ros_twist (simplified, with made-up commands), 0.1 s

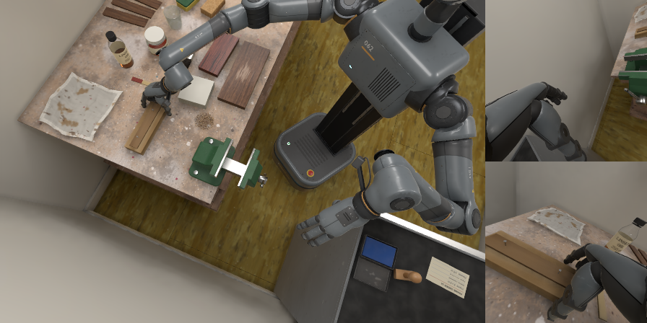R 754 -398 909, 20 13 -97, 56 -83 0, 60, tips 17 -5 124, 28 98 126, 6 44 75, -13 40 67. L 547 262 1142, 0 0 -100, -100 0 0, 96, tips 17 13 122, 29 -106 123, 6 -107 125, -18 -107 121. Camera 774 172 1853, -19 -21 -96, -84 55 4

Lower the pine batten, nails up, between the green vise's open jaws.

right_twist: {linear: {x: -0.003, y: -0.001, z: -0.025}, angular: {x: 0.00, y: 0.00, z: 0.00}}
right_gripper: {position: 0.059}
right_thumb: {thumb_x: 0.000, thumb_y: 0.000, thumb_z: 0.000}
right_index: {index_x: 0.000, index_y: 0.000, index_z: 0.000}
right_middle: {middle_x: 0.000, middle_y: 0.000, middle_z: 0.000}
right_ring: {ring_x: 0.000, ring_y: 0.000, ring_z: 0.000}
left_twist: {linear: {x: 0.000, y: 0.000, z: 0.000}, angular: {x: 0.00, y: 0.00, z: 0.00}}
left_gripper: {position: 0.096}
left_thumb: {thumb_x: 0.000, thumb_y: 0.000, thumb_z: 0.000}
left_index: {index_x: 0.000, index_y: 0.000, index_z: 0.000}
left_middle: {middle_x: 0.000, middle_y: 0.000, middle_z: 0.000}
left_ring: {ring_x: 0.000, ring_y: 0.000, ring_z: 0.000}
